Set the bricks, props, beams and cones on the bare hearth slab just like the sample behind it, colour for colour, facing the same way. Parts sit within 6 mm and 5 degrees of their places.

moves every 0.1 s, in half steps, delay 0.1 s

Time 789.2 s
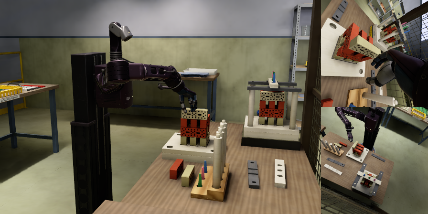C512 R532586620517596480577499564035t513516605i520563605m505563605r491534556l482533550e458535570

R481552453508540506500
R479554452508540506500
R479556452509540504500
R479556452509540504500
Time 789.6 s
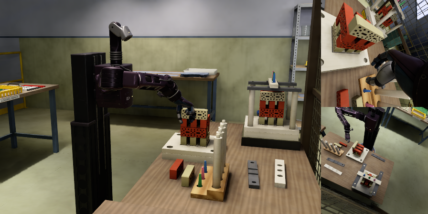C512 R528596610508598482591500541035t513516605i520563605m505563605r491534556l482533550e452541567

R479556452509540504500
R479556452510540502500
R479556452510540502500
R479558452511540500500
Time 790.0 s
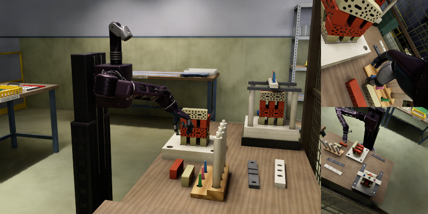C512 R523608601502599488599500515035t513516605i520563605m505563605r491534556l482533550e446548565

R479556452511540500500
R479556452509540499500
R479554452509538499500
R481550457509534499500
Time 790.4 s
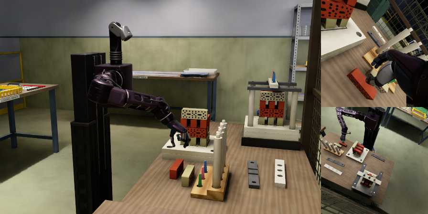C512 R520617592499600494600500491035t513516605i520563605m505563605r491534556l482533550e441553564

R484542465507528499500
R490528478505520498500
R495512491
hold
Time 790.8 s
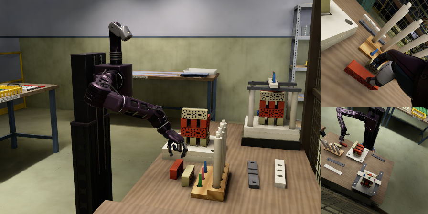C512 R517626585500600500596500471035t513516605i520563605m505563605r491534556l482533550e438556564

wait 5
R502500501
hold
hold
R499500502
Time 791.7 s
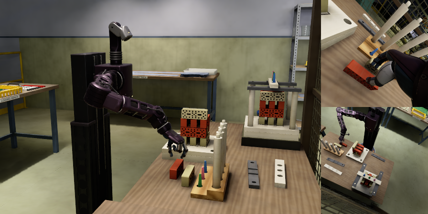C512 R517626585500600500596500471035t513516605i520563605m505563605r491534556l482533550e438557564

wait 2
R499514502t500495500i500505500m500505500
R497530501e511502500
R497542501500502500500
R497542503
